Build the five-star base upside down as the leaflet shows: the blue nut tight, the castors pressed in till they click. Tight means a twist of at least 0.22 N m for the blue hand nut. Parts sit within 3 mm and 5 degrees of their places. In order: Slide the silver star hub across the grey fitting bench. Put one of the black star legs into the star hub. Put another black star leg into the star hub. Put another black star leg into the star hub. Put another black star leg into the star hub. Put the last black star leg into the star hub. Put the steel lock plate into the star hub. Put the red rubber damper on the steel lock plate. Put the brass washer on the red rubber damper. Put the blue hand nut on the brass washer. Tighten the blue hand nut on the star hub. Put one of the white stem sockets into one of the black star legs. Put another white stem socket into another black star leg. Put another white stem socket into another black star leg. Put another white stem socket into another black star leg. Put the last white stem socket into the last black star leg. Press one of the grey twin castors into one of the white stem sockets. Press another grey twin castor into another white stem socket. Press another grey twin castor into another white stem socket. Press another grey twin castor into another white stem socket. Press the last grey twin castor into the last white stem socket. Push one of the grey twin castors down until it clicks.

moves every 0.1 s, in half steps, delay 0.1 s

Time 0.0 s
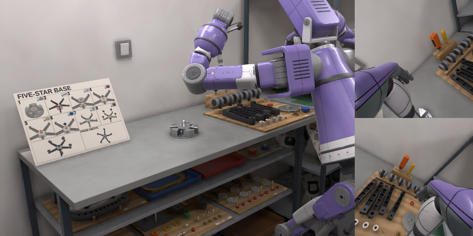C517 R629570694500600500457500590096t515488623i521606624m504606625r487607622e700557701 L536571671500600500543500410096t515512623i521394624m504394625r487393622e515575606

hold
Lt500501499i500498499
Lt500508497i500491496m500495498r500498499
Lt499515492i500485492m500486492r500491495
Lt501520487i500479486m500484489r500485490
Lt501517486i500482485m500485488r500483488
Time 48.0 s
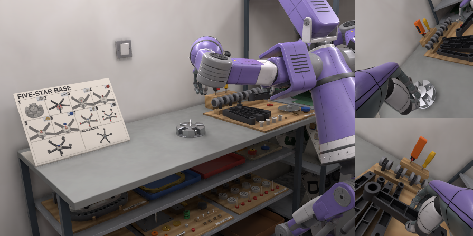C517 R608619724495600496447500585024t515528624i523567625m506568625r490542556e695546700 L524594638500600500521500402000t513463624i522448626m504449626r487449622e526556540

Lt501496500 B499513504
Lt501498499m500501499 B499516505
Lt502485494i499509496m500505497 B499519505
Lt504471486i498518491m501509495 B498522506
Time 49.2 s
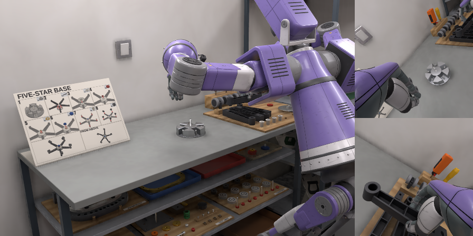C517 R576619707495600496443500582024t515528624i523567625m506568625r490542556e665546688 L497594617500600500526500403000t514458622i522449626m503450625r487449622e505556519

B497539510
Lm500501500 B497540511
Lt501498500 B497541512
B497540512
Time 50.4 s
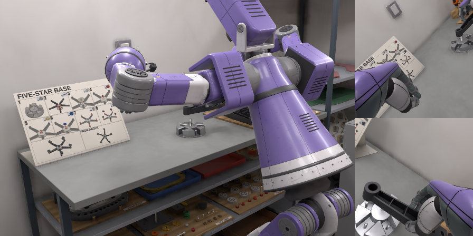C517 R523619674496600496435500576024t515528624i523567625m506568625r490542556e612546663 L452594576500600500535500406000t514459623i522450625m504450625r487449622e470556480

B497536510
B498534509
B498533510
Lt501498500 B498531509
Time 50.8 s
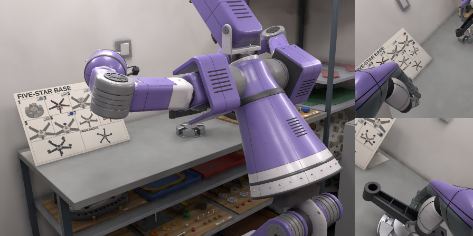C517 R507619662496600496433500574024t515528624i523567625m506568625r490542556e597546655 L439594563500600500538500408000t514459623i522450625m504450625r487449622e460556467

B498529508
B498527507
B498524507
Li499502499 B499522506
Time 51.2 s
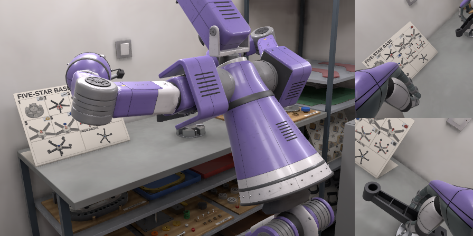C517 R494619653496600496431500573024t515528624i523567625m506568625r490542556e585546648 L429594552500600500540500408000t514459623i522450625m504450625r487449622e452556456

Lt501498499 B499519505
B499517505
B499514504
B499511503
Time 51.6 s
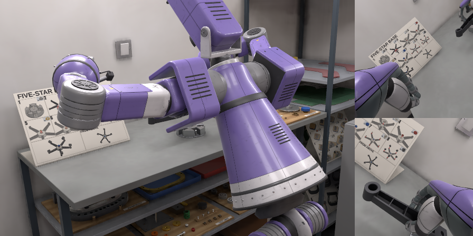C517 R486619646496600496430500571024t515528624i523567625m506568625r490542556e577546642 L422595544500600500542500409000t514458623i521449625m504450625r487449622e447556449

B500507502
B500504501
hold
hold
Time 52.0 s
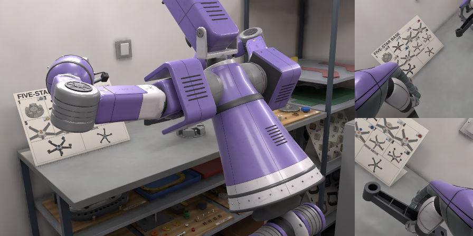C517 R483619644496600496429500571024t515528624i523567625m506568625r490542556e573546640 L420594541500600500542500409000t514458623i521450625m504450625r487449622e445556446

hold
R507506503
R513514505500502500500
R515526506
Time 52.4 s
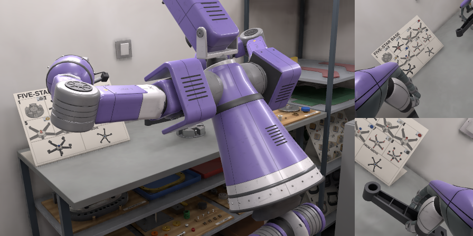C517 R484620644496600496430500571024t515528624i523567625m506568625r490542556e574546640 L420594541500600500542500409000t514458623i521450625m504450625r487449622e445556446

R511538505
R507542503i499486496m499485494r500501500
R504540502
R502530501
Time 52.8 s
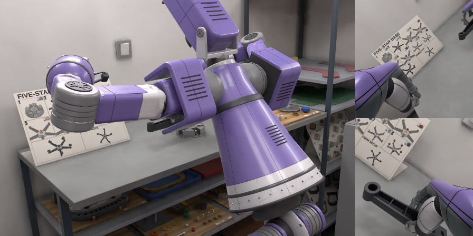C517 R486627645496600495430500571024t515528624i524567625m506568625r490543556e575551641 L420594541500600500542500409000t514458623i521450625m504450625r487449622e445556446

R500522500
R500512500
hold
hold
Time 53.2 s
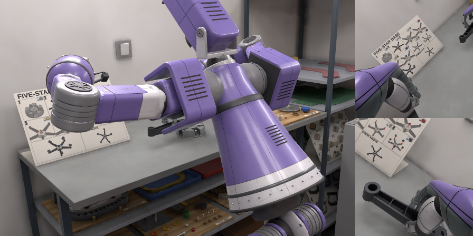C517 R486631645496600496430500572024t515528624i524567625m506568625r490543556e574554642 L420594541500600500542500409000t514458623i521450625m504450625r487449622e445556446

hold
R501500498
R502502496499500502500
R500506496
R499508497501500503500
R500510500
